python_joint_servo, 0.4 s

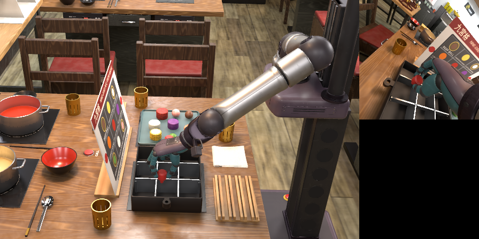R joints -86 68 -53 84 15 23 61, 510 417 118, 12 -1 -99, 99 -11 12, 22, tips 15 27 124, 24 63 126, 6 64 125, -10 42 56, -22 42 51. Torso joints 698. Base. Camera 473 1589 1060, -1 -84 -54, -100 -1 3
arm.servo_j([-1.494, 1.193, -0.920, 1.465, 0.256, 0.410, 1.059])
arm.gripper.move(0.022)
arm.move_thumb(0.015, 0.027, 0.124)
arm.move_index(0.024, 0.063, 0.126)
arm.move_middle(0.006, 0.064, 0.125)
arm.move_ring(-0.010, 0.042, 0.056)
arm.move_little(-0.022, 0.042, 0.051)
torso.move(0.698)
base.move(0.000, 0.000, 0.000)

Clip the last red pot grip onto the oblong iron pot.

arm.servo_j([-1.525, 1.284, -0.937, 1.265, 0.259, 0.551, 1.140])
arm.gripper.move(0.007)
arm.move_thumb(0.017, 0.043, 0.120)
arm.move_index(0.023, 0.055, 0.123)
arm.move_middle(0.006, 0.059, 0.123)
arm.move_little(-0.021, 0.041, 0.051)
